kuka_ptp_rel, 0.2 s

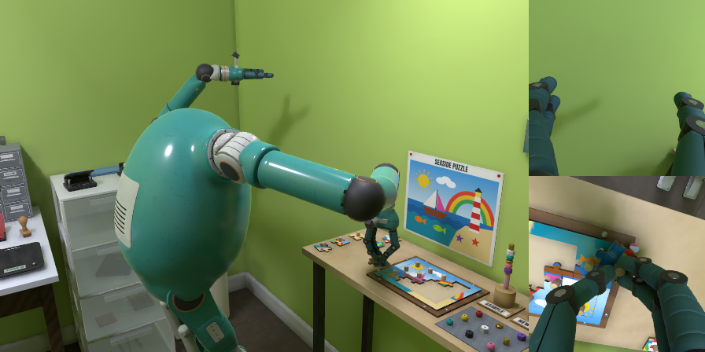R joints 44 79 -38 112 80 -85 -67, 403 -363 63, -1 0 -100, -31 95 1, 1, tips 0 -10 146, 12 9 147, -12 7 147. L joints 18 79 46 131 -108 58 -58, 451 348 533, 96 -27 -7, -27 -96 2, 126, tips 0 75 145, 12 -74 147, -12 -74 147. Torso joints 462. Base. Camera -451 -1201 650, 48 83 -28, 86 -50 -3

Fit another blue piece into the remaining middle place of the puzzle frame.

R: PTP_REL {A1 -0.62, A2 0.40, A3 1.19, A4 -5.20, A5 0.82, A6 0.46, A7 8.24}
R: GRIP(0.0)
